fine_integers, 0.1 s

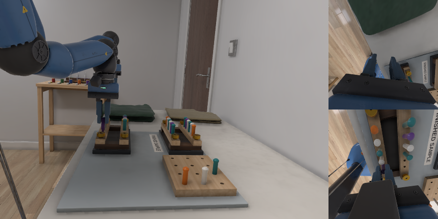R 386 142 879, 0 0 -100, 96 -28 0, 14. L 464 431 938, 0 0 -100, 68 -73 0, 38. Base. Camera 232 -641 1067, 43 89 -18, 90 -42 7
38569,14171,87856,25123,18834,-18,1350,46377,43125,93844,-29183,-11563,37,3791,0,0,0

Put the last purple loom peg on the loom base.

38590,14184,87185,25142,18846,-3,0,46362,43120,93870,-29183,-11563,37,3791,-5,-2,-1
